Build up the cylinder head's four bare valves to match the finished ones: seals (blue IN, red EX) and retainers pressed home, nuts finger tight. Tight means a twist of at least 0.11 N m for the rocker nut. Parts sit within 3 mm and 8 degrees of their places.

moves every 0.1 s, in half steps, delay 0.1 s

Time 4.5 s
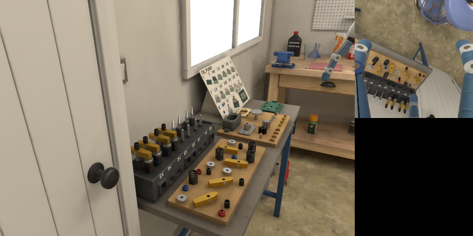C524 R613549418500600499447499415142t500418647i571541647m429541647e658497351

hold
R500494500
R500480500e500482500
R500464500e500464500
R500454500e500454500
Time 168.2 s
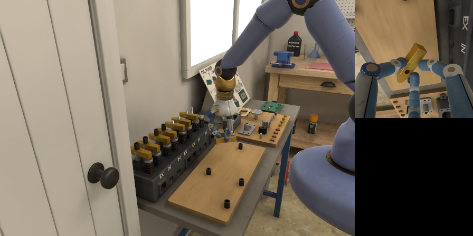C524 R538618478501600499460501591021t500478647i513510645m486510645e578501434

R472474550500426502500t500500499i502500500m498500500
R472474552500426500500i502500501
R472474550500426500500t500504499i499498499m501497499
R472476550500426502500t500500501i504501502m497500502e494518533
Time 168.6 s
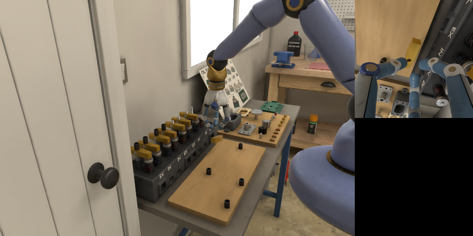C524 R533613488501600499422501562023t500478646i515510645m484510645e578503440

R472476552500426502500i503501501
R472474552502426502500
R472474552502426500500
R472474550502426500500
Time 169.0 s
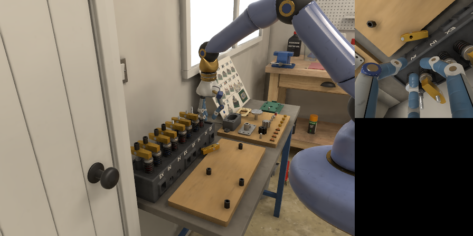C524 R527607498500600499401500512025t500479647i518510646m482510647e578507447

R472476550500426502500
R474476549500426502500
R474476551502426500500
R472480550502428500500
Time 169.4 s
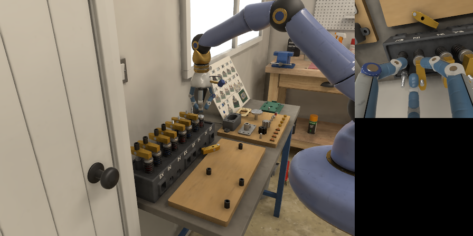C524 R520601511500600500413500452026t500479647i518511646m482510647e576516458

R473486547500430502500
R479494541500442502500
R487504528502462502500
R491508513502480500500
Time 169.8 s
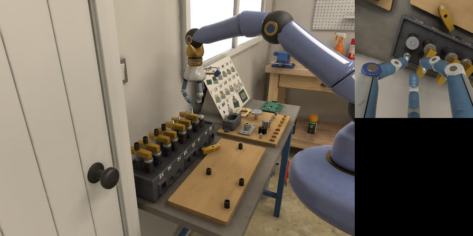C524 R515599519500600499441499419026t500479647i518511646m482510647e574524465

hold
R500502500
hold
hold
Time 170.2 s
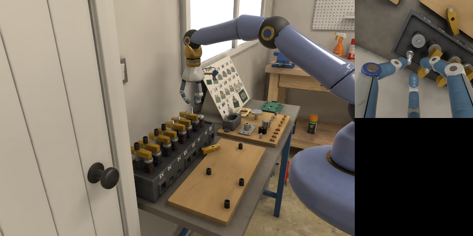C524 R514600521500600500448500414026t500479647i518511646m482510647e573526466

Rt500521495i513508500m487507500
Rt500528486i520512504m481511504
Rt500532476i521512503m480512503
Rt500528471i521512501m480512501
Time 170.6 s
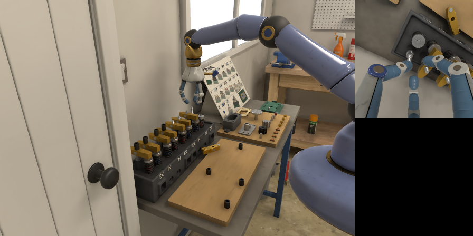C524 R514600521500600500448500415029t500495642i527516647m473515648e574526466

Rt500522475i518510498m483510498
Rt500515482i517509497m484509497
Rt500507487i512506498m487507498
Rt500502491m492505498
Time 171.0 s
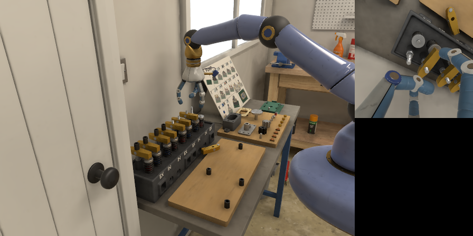C524 R514600521500600500448500415077t500526611i550529648m451528648e574526466

Rt500500494
Rt500500495
hold
Rt500500498
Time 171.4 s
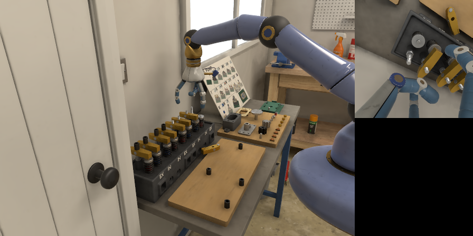C524 R514600521500600500448500415089t500528600i556532647m443533647e574526466

R500500500500498502500
R503498494504494504500t500500501
R508496485509490505500
R517490474515484506500
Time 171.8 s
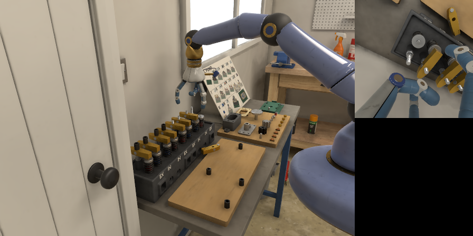C524 R515600520498600502450501413090t500528600i556532647m443533647e574524465

R522490465521478508500t500500501
R526488461525476509500t500500502
R525488459525476509500
R525488459525476507500
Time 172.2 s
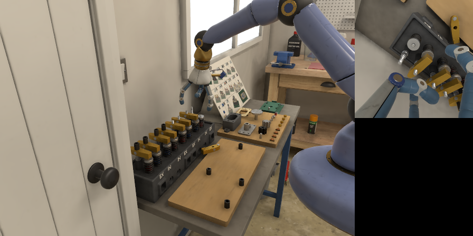C524 R520598512489598519466515407090t500528602i557532647m443533647e584505452

R525490459525476505500t500500498
R525490457527476505500t500499497
R525490457527476505500
R525492457527476503500
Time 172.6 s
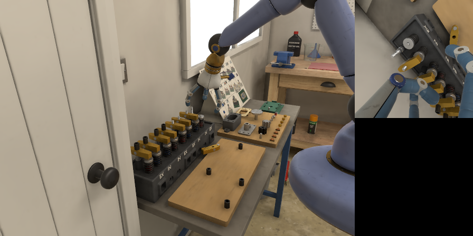C524 R524596505481592533480530407089t500528600i557532647m443533647e591497443

R525496459528478501500
R522504461528480501500
R518512466528480501500
R513516472524484499500t500501501
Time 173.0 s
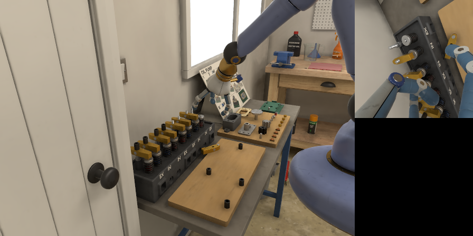C524 R529596497473583548494548413089t500527599i557532647m443533647e596491431

R508516479518488498500
R506516485518490498500t500501502
R510520485518490496500
R510526483518490496500t500500502e475510475
